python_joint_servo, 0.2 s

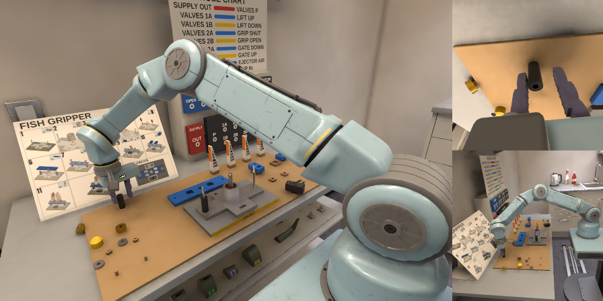R joints -14 59 21 69 -40 66 13, 645 271 43, -1 -1 -100, 14 -99 1, 33. Torso joints 515. Base. Camera -29 343 410, 76 -53 -37, -59 -80 -6
arm.servo_j([-0.249, 1.027, 0.373, 1.205, -0.704, 1.158, 0.221])
arm.gripper.move(0.033)
torso.move(0.515)
base.move(0.000, 0.000, 0.000)

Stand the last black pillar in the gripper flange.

arm.servo_j([-0.248, 1.027, 0.372, 1.208, -0.704, 1.154, 0.223])
